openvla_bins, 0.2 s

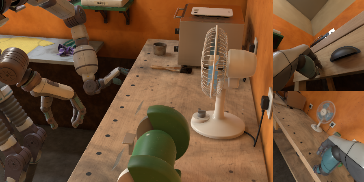R -232 98 1246, 8 90 44, 97 -18 19, 43, tips 21 26 153, 30 90 155, 6 90 155. L -24 -66 2306, 94 27 20, -30 95 12, 0, tips 20 -49 152, 30 -63 154, 6 -63 154. Base. Camera 1614, 1 -91 -42

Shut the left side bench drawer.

128 128 128 128 128 128 94 128 128 128 128 128 128 128 128 128 136 129 127 128 128 128 0 128 128 128 128 128 128 128 128 128 128 128 128
